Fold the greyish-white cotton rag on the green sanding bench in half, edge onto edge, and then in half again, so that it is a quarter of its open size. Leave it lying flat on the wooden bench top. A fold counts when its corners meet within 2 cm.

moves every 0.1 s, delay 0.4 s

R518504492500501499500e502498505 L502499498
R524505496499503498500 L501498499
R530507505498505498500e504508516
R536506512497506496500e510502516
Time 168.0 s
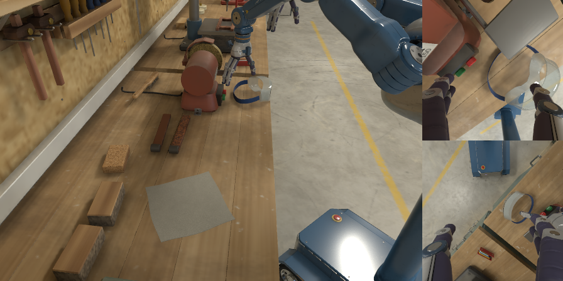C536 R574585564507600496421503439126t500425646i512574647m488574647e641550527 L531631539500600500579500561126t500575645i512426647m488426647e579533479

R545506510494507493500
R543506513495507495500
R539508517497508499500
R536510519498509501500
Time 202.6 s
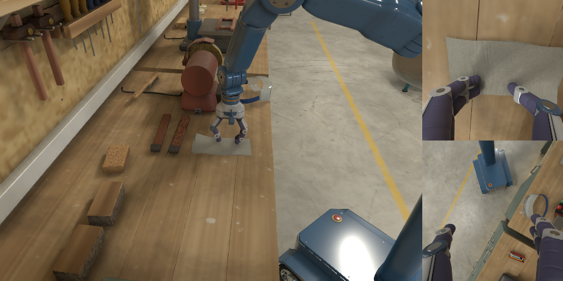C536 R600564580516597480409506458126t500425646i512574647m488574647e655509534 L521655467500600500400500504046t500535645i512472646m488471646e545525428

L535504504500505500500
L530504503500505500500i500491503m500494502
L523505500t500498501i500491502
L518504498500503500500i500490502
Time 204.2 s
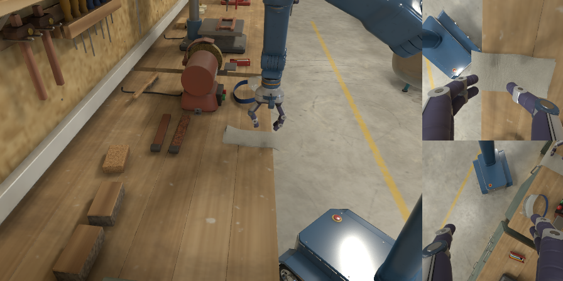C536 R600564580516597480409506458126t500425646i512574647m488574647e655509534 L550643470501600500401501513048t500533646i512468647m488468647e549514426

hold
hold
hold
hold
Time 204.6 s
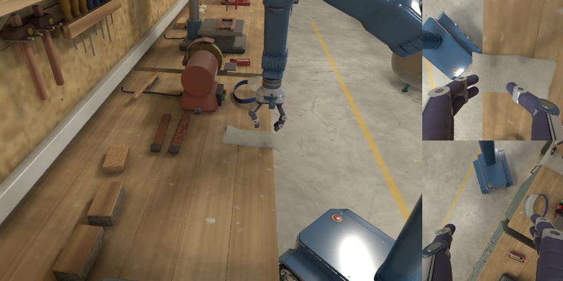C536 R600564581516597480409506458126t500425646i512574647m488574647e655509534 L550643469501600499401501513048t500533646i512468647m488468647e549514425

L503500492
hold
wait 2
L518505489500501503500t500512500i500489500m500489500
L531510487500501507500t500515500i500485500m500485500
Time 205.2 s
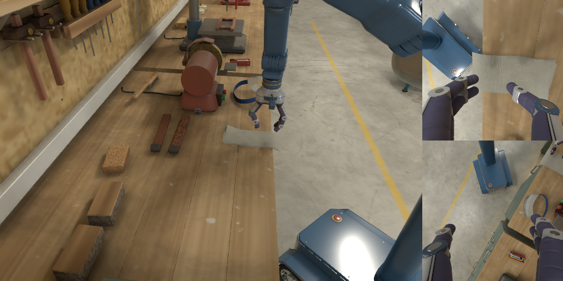C536 R600564581516597480409506458126t500425646i512574647m488574647e655509534 L550644469501600499401501513048t500533646i512468647m488468647e549514425

L528514489501501511500t500513500
L516515494502501513500
L508516497502500514500
L504517497502500514500
L501516498503500513500
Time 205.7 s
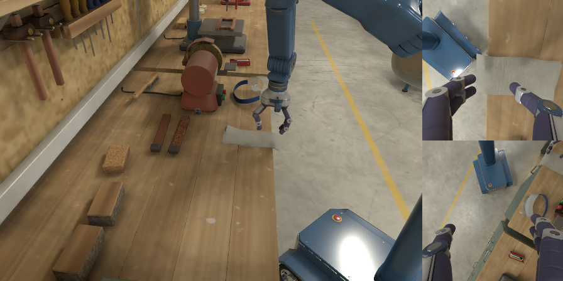C536 R600564580516597480409507458126t500425646i512574647m488574647e655509534 L556646467494600500401494514069t500544646i512457647m488458647e550514434

L498514499503500512500
L496512498502499509500
L494511498501499506500
L491508499501500504500
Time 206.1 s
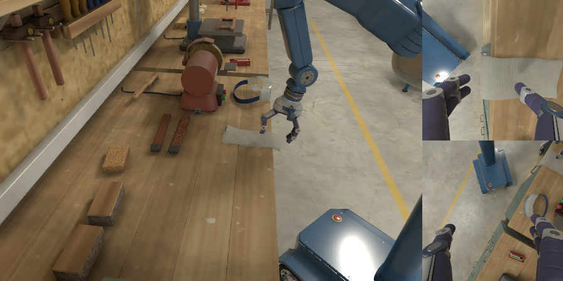C536 R600564581516597480409506458126t500425646i512574647m488574647e655509534 L559653467474597503404474515077t500548646i512453647m488453647e555520458

L490505499
L491502498500500501500
L491500498t500499500
L492499499t500495500i500503500m500503500
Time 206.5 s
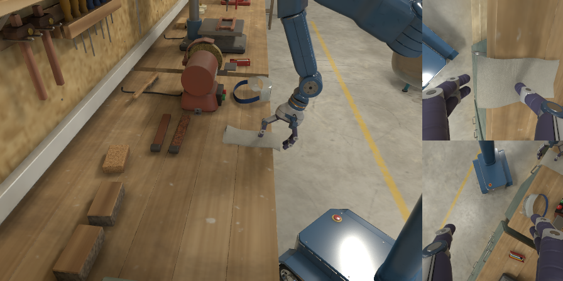C536 R600564581516597480409506458126t500425646i512574647m488574647e655509534 L556658468463593505408463514077t500548646i512453647m488453647e557526466

L494498499i500504500m500504500
L498495498i500504500m500505500
L500492497500500499500t500498500i500503500
L502490497t500492499i500507499m500507499
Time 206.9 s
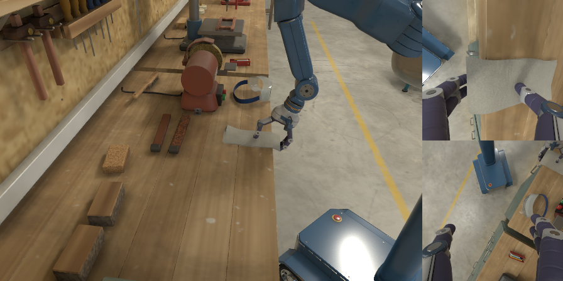C536 R600564581516597480409506458126t500425646i512574647m488574647e655509534 L552659468462592506408462514077t500547646i512453647m488453647e555526462

L502490496499500498500t500491499i500507499m500507499
L501490497t500496500i500505500m500505500
L500490497t500498500
L501490497t500494500i500506500m500506500
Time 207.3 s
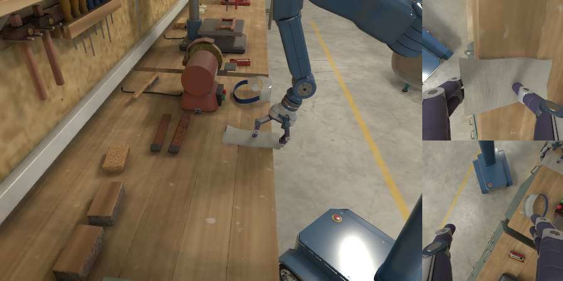C536 R600564581516597480409506458126t500425646i512574647m488574647e655509534 L551656469463593506408463514068t500543646i512457647m488458647e554523458

L501491497t500496500i500505500m500505500
L502492496t500497500i500505500m500505500
L502492496t500497500m500502500
L502493496t500493499i500505499m500505499
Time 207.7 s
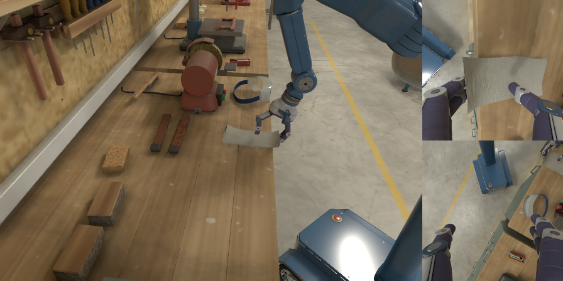C536 R600564581516597480409506458126t500425646i512574647m488574647e655509534 L552652469465593505408464514055t500536645i512463646m488464646e554519454

L502495496t500496500i500505500m500504500
L503497496t500496500m500504500
L503498496499499500500t500497501i500504501m500504501
L503499497499499499500t500496501i500504501m500504501
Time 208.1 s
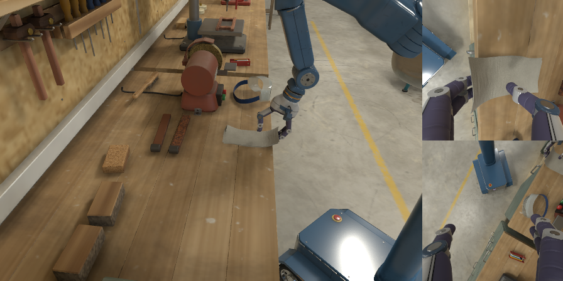C536 R600564581516597480409506458126t500425646i512574647m488574647e655509534 L552649469465593505408464514045t500531645i512469646m488469646e554516452

L503500497i500505500m500504500
Lt500497499i500503499
L502500496t500493498i500506499m500506499
Lt500499500i500501500m500502500
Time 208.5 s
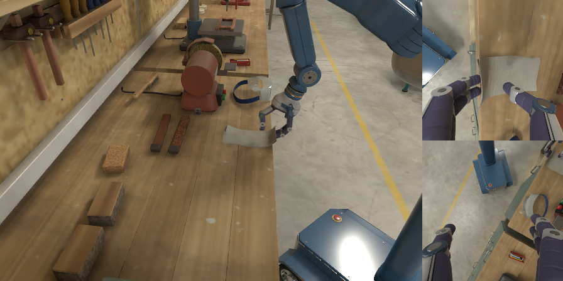C536 R600564581516597480409506458126t500425646i512574647m488574647e655509534 L553648468465594504407465513035t500526645i512474647m488474647e555515453

Lt500502500
Lt500503501
hold
L500500496
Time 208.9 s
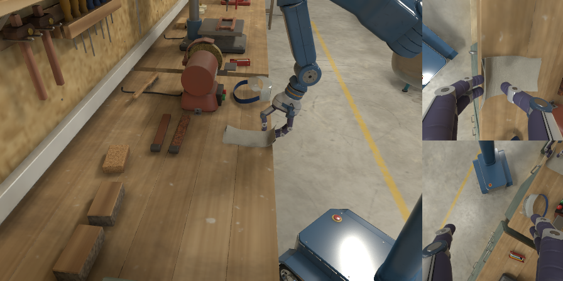C536 R600564581516597480409506458126t500425646i512574647m488574647e655509534 L554648468466594504407465513024t500520644i512479646m488479646e555515454

L500500495
hold
hold
hold
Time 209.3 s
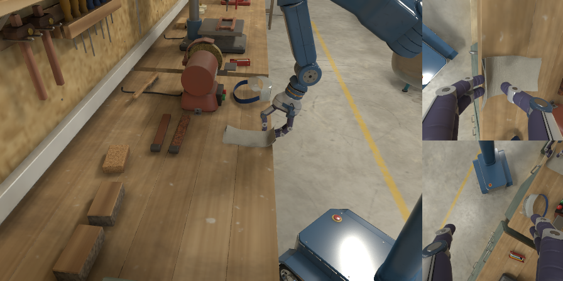C536 R600564581516597480409506458126t500425646i512574647m488574647e655509534 L554648468466594504407465513027t500523645i512478646m488479646e555515453

L501501496500500499500
L501502496500501497500t500496499i500503499m500502499
L501503496500501496500t500495500i500505500m500504500
L501504496499500496500m500504500
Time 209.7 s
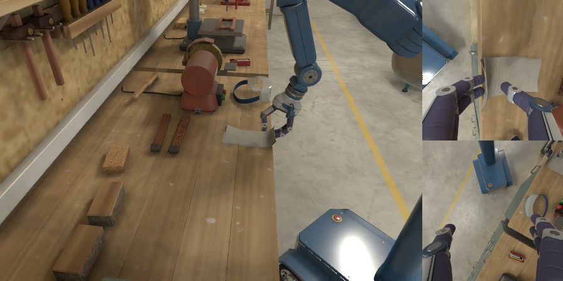C536 R600564581516597480409506458126t500425646i512574647m488574647e655509534 L554648468466594504407465513027t500523645i512478647m488479646e555515453

L502504496499500495500t500496501i500504501m500504501
L502503496499500494500t500496500i500504500m500504500
L502502496499500494500t500495500i500505500m500505500
L501502496499500494500t500495500i500506500m500505500
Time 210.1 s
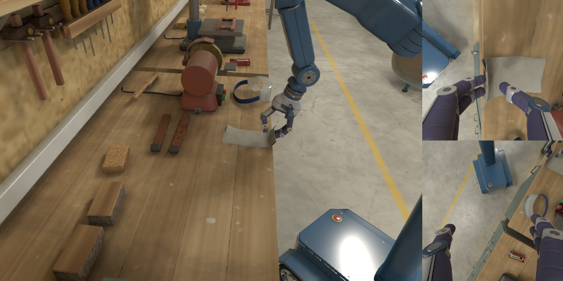C536 R600564580516597480409506458126t500425646i512574647m488574647e655509534 L554649468470595504406470514020t500519645i512482646m488481646e553516449

L501501496499500495500t500495500i500505500m500505500
L502501496499500496500t500495500i500505500m500505500
Lt500495500i500506500m500505500
L502500495499499499500t500495500i500505500m500505500
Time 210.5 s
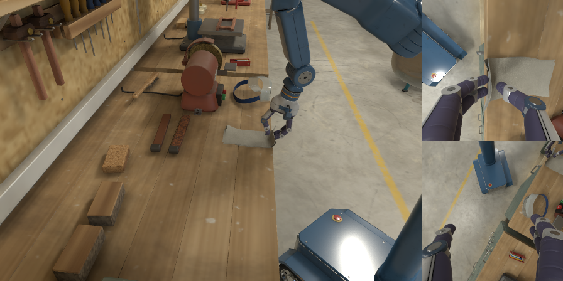C536 R600564581516597480409506458126t500425646i512574647m488574647e655509534 L555650468479598503403479514010t500514646i512487647m488486647e551517443

Lt500495500i500506500m500505500
Lt500494500i500506500m500506500
Lt500493499i500507499m500506499
Lt500496498i500505498m500505499
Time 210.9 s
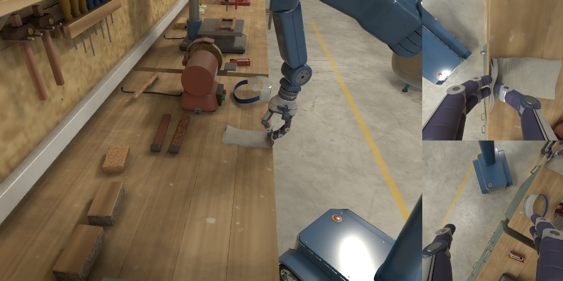C536 R600564581516597480409506458126t500425646i512574647m488574647e655509534 L556651468483598503403483514000t500508646i512492647m488492647e550517441

Lt500490496i500509496m500507497
Lt500485493i500513494m500511495
Lt500482491i500515493m500513494
hold
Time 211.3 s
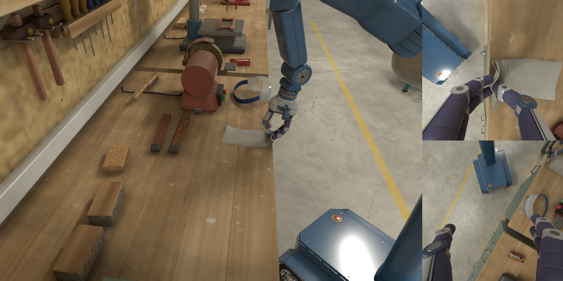C536 R600564581516597480409506458126t500425646i512574647m488574647e655509534 L556651468483598503402483514000t500507647i512494649m488494648e550517441

hold
hold
L498493496499500498500
L494487496499500496500
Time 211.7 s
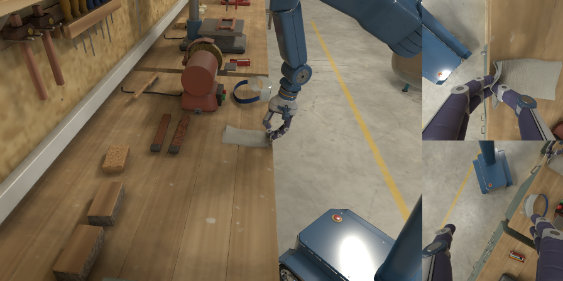C536 R600564581516597480409506458126t500425646i512574647m488574647e655509534 L556651468483598503403483514000t500506647i512494648m488494648e550517441

L489482495499499495500
L485481495498499496500
L480482496498499496500
L477485498498500495500
L474489498499500495500
